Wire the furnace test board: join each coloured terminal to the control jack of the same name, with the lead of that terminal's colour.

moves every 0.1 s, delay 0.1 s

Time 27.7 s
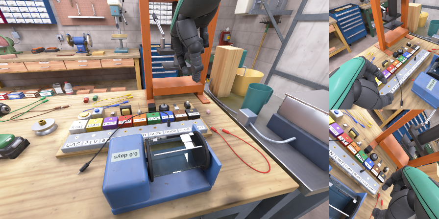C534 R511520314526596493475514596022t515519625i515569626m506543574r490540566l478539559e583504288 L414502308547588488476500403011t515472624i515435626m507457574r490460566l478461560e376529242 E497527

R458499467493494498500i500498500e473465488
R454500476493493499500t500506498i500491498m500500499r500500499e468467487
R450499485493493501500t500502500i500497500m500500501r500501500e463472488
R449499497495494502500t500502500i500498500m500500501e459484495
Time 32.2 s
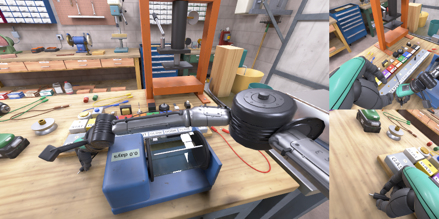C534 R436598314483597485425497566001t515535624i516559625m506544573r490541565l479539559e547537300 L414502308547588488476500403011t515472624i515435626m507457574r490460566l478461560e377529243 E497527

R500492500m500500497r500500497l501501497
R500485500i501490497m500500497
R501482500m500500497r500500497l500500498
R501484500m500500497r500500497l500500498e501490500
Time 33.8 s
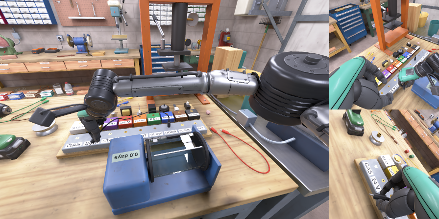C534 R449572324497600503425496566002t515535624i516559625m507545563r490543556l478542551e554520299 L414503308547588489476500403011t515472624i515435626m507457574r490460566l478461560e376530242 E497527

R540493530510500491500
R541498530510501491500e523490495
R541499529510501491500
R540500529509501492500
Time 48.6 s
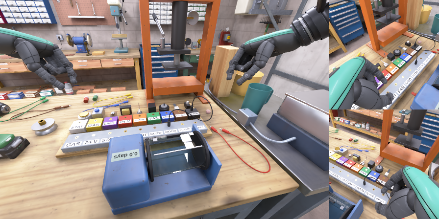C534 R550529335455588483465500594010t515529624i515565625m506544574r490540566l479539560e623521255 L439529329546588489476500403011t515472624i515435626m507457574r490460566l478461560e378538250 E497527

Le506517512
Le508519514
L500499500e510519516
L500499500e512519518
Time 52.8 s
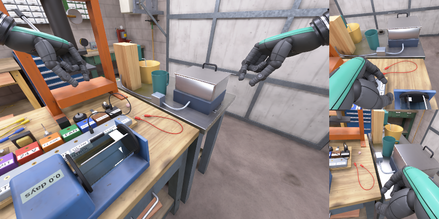C535 R565529327453588490479500598010t515529624i515565625m506544574r490540566l479539560e626520236 L455529337544588482462500407011t515472624i515435626m507457574r490460566l478461560e393552278 E505528

E620513
E614512
E590510
E555506
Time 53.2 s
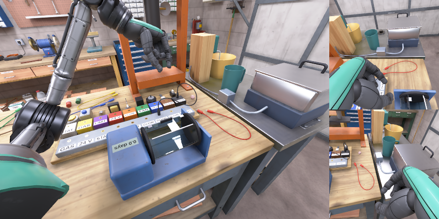C536 R604529286453588513527500596010t515529624i515565625m506544574r490540566l479539560e616520178 L511529346531588463424500435011t515472624i515435626m507457574r490460566l478461560e428551323 E533531

hold
hold
hold
hold
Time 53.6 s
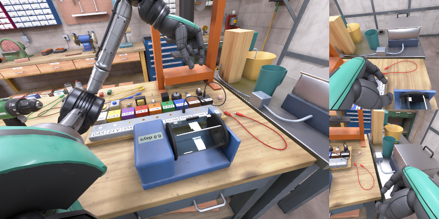C537 R609529277455588517535500594010t515529624i515565625m506544574r490540566l479539560e611520168 L522529345528588461418500443011t515472624i515435626m507457574r490460566l478461560e438551329 E538531

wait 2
L491504508499496500500
L482509517499491499500
L473514526498487498500
L466517532498484498500
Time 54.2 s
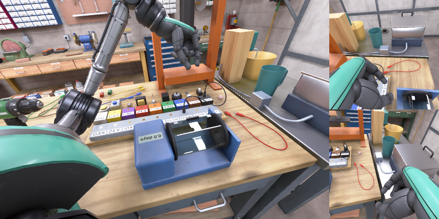C537 R609529277455587517535500594010t515529624i515565625m506544574r490540566l479539560e611520168 L517531350532587462423500436011t515472624i515435626m507457574r490460566l478461560e429553326 E538531

L463518535498482498500
L463519535498482498500
L464519535498482498500
L464519535499481497500
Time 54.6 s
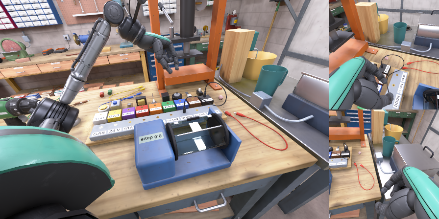C537 R609529277455587517535500594010t515529624i515565625m506544574r490540566l479539560e611520168 L502540366544584469443500418011t515472624i515435626m507457574r490460566l478461560e414553317 E538531

L463519536499481497500
L463520536499482497500
L463520537499482498500
L463520536499481498500
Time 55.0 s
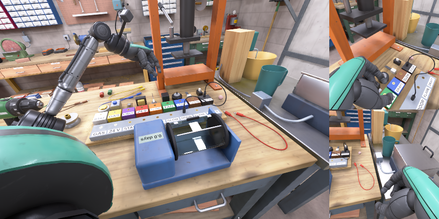C537 R609529277455587517535500594010t515529624i515565625m506544574r490540566l479539560e611520168 L487547380554582480465501406011t515472624i515435626m507457574r490460566l478461560e411559313 E538531

L463520536499481497500
L464520536500481497500
L464520536500481497500
L464521536500481497500
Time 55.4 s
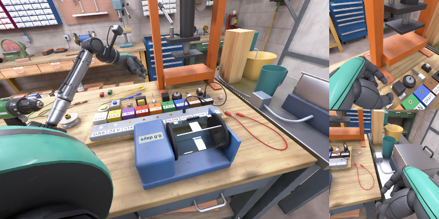C537 R609529277455588517535500594010t515529624i515565625m506544574r490540566l479539560e611520168 L469557398561579497495500400011t515472624i515435626m507457574r490460566l478461560e411566309 E538531

L465524535500481497500
L466526534501481496500
L468530533501481496500
L470534531501480497500
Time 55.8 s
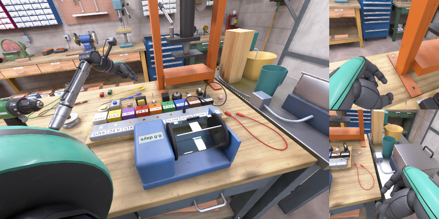C537 R609529277455588517535500594010t515529624i515565625m506544574r490540566l479539560e611520168 L454567413564575515523500403011t515472624i515435626m507457574r490460566l478461560e412570307 E538531

L473537527501481497500
L477538524501482497500
L484533518501486498500
L490524513501490498500
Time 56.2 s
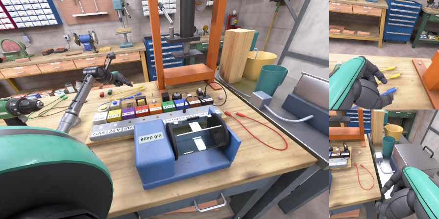C537 R609529277455588517535500594010t515529624i515565625m506544574r490540566l479539560e611520168 L442583425561573532548500412011t515472624i515435626m507457574r490460566l478461560e415575306 E538531

L496512507501494499500
L500504502
hold
hold
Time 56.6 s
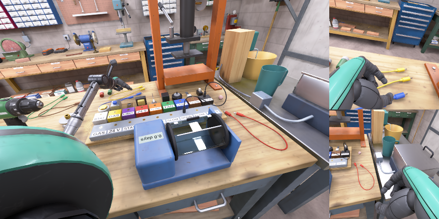C537 R609529277455588517535500594010t515529624i515565625m506544574r490540566l479539560e611520168 L440587427559572538554500416011t515472624i515435626m507457574r490460566l478461560e416576306 E538531

hold
L508507504499500503500
L516515508499500505500
L520521510499499506500
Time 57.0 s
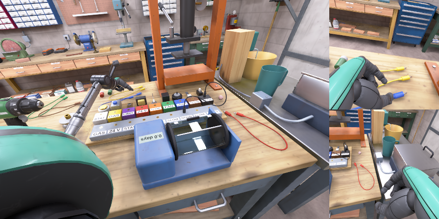C537 R609529277455588517535500594010t515529624i515565625m506544574r490540566l479539560e611520168 L442589428557574537554501416011t515472624i515435626m507457574r490460566l478461560e417576307 E538531

L520524509499499506500
L514520506
L506515503
L501511501
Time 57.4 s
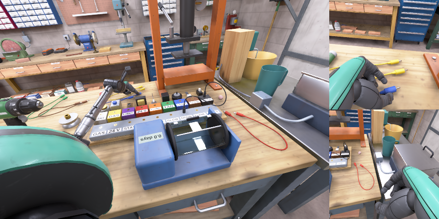C537 R609529277455588517535500594010t515529624i515565625m506544574r490540566l479539560e611520168 L449598431552578536554504416011t515472624i515435626m507457574r490460566l478461560e422577310 E538531

L500508500
L500504499
hold
L500502500t498500500
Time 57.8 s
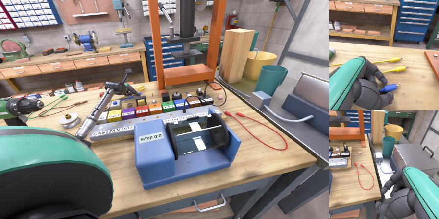C537 R609529277455588517535500594010t515529624i515565625m506544574r490540566l479539560e611520168 L449601432552577537554504416010t516471624i515435626m507457574r490460566l478461560e423578310 E538531

Lt498498500i500504500
Lt499496500i501506500
Li501506500
Lt499495500i501506500
Lt498495500i500506500
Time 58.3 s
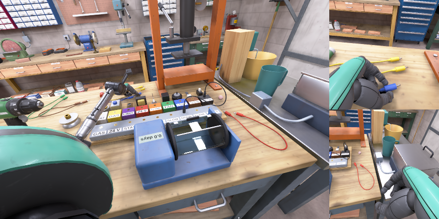C537 R609529277455588517535500594010t515529624i515565625m506544574r490540566l479539560e611520168 L449601432552577537554504416005t517469624i516440626m507456574r490460566l478461560e423578310 E538531

Lt498495500i500504500
Lt499497499i501505498
Lt499493497i502509496m500500498r500500498l501500498
Lt499488496i502513495m500500497r500500497
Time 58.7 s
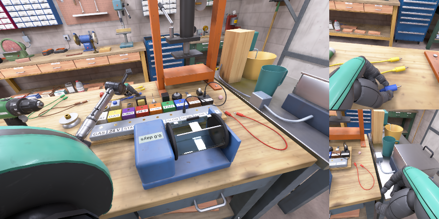C537 R609529277455588517535500594010t515529624i515565625m506544574r490540566l479539560e611520168 L449601432552577537554504416002t517467625i516443626m506456574r490460566l478461560e423578310 E538531

Lt499488496i502511496m500500497l501500497
L500501500i502511496m500500497r500500497
L500496500m500500497r500500497l501500497e497496501
L500490500m500500497r500500497
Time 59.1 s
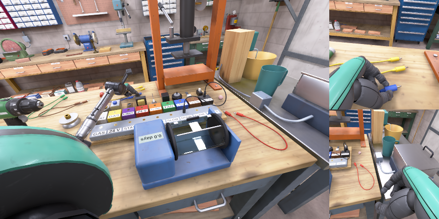C537 R609529277455588517535500594010t515529624i515565625m506544574r490540566l479539560e611520168 L449601432552577537554504416001t517466624i517444625m507456570r490460562l479461556e422577310 E538531

L499486500t500490497i501510497m500500497r500499497l500500498
L499485500t500493498i500506498m500500497r500499497l500500498
L500485500t501495499i501505499m500500497l500499498
L501488499m500500499r500498499l500499499
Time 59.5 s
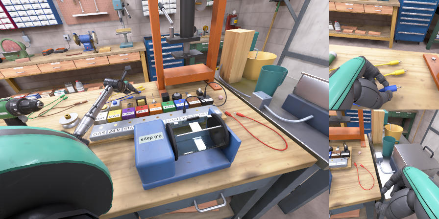C537 R609529277455588517535500594010t515529624i515565625m506544574r490540566l479539560e611520168 L449596432552577537554504416002t516467624i516444626m507456566r490460558l479461553e422576311 E538531

L500493499i501506498r500499501l500499500
L500497500m500500501
hold
hold
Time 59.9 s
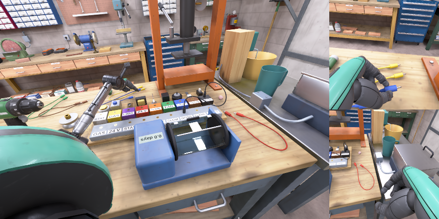C537 R609529277455588517535500594010t515529624i515565625m506544574r490540566l479539560e611520168 L449593432552577537554504416002t516467625i516444626m507456566r490459559l478459553e421575311 E538531

L502492498498503503500
L504484495497507506500
L505475493496511508500t501493498l500500501
L507471490496514510500i501505498
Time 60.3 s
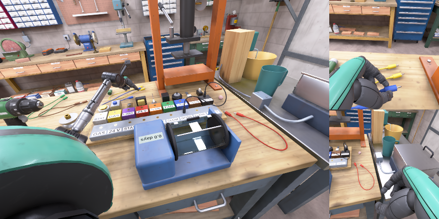C537 R609529277455588517535500594010t515529624i515565625m506544574r490540566l479539560e611520168 L450590431550580532550504413002t516467625i516444626m507456566r490459559l478459553e421573312 E538531

L509469489496515511500
L511471487496515512500t501492498i501507498l501500500
L512473485497515512500i501509497m500500499r500499499l501500499
L513476483497515512500t501491497i501510497m500499498r500499498l500499498
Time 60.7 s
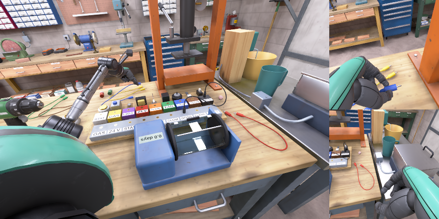C537 R609529277455588517535500594010t515529624i515565625m506544574r490540566l479539560e611520168 L454576425540590516527505404002t517466624i516443626m507456566r490458559l479459554e418562317 E538531

L514478481498515512500t501489497i502511497m500499498
L516480480499515512500t501488496i502512496m500499498r499499498l500499498
L517483478500515512500m500500498
L518485476500515512500
